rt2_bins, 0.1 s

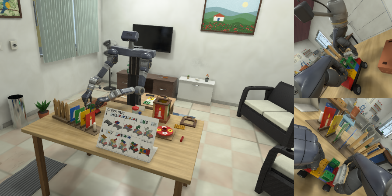R 636 -168 85, 0 0 -100, 100 -4 0, 40, tips 15 7 125, 16 80 125, 6 45 62, -10 43 56, -22 42 51. L 616 -70 72, 29 -33 -90, -58 68 -44, 0, tips 15 -42 124, 24 -50 125, 6 -50 125, -10 -41 60, -22 -41 55. Base. Camera 2138 962 906, -88 -31 -37, -35 93 6

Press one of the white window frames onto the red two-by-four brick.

0 128 128 127 128 128 128 189 128 128 128 128 128 128 128 128 128 128 128 128 128 128 128 128 128 128 128 128 128 255 128 128 128 128 128 128 128 128 128 128 128 128 128 128 128 128 128 128
